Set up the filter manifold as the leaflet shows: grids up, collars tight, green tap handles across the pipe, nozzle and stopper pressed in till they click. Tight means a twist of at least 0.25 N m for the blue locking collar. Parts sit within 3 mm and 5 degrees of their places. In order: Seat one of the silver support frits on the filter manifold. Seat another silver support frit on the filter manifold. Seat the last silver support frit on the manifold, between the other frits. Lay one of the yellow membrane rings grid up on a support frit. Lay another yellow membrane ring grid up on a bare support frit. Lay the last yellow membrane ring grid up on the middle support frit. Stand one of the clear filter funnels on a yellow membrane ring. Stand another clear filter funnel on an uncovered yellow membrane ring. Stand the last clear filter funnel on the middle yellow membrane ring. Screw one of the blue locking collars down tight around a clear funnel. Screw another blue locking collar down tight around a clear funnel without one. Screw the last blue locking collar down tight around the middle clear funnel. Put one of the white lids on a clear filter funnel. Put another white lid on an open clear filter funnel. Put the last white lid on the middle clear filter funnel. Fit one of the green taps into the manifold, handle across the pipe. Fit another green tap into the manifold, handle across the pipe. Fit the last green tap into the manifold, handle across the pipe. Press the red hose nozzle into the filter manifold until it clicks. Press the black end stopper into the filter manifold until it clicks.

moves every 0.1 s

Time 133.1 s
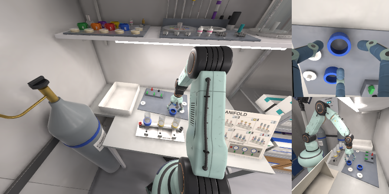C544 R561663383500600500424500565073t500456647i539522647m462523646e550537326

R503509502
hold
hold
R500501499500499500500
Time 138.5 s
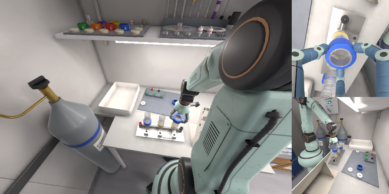C544 R553637340500600500462500408052t500468645i530517646m470517646e542512282

R500534501
R500535501
R500529500
R500521499501503500500
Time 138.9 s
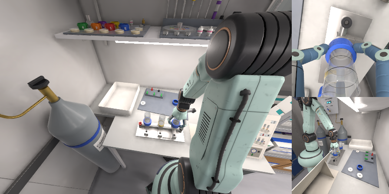C544 R553652340500600499462499407052t500468645i530517646m470518646e544516295

R500510500501522500500
R500503500500541500500
R500502500500550500500
R500501500500553500500
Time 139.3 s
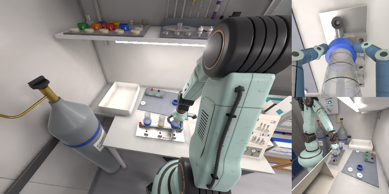C544 R553654340500600500422500437051t500468645i530517646m471518645e544517297

R500501500500553500500
R500502500500552500500
R500502500500552500500
R500501500500552500500
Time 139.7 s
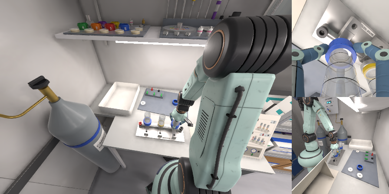C544 R553654340500600500401500511051t500468645i530517646m471518645e544517297

R500501501500552500500
R500502501500553501500
R500501501501553501500i459479474m539478475
R500501501500553500500
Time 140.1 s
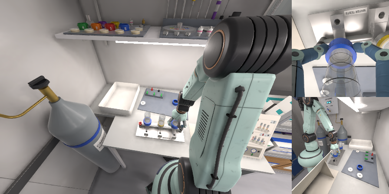C544 R553654340500600500438500578051t500468645i530516646m471518645e544517297

R500501501500553500500
R500501501500553500500
R501501502500552500500
R501501502500552500500
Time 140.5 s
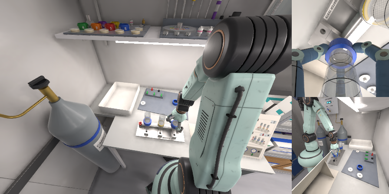C544 R553654340500600500512500599051t500467645i530516646m471517645e544517297

R501501501501552500500
R501501501501552500500
R501501501500553501500
R502501501500553501500
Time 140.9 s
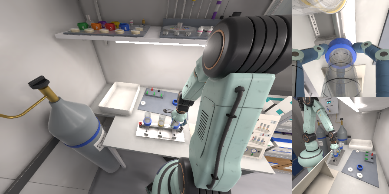C544 R553654340500600500578500562051t500467645i530517646m471517645e544517297

R502501501500553500500
R501501501500553500500
R502501501500553500500
R502501501500552500500
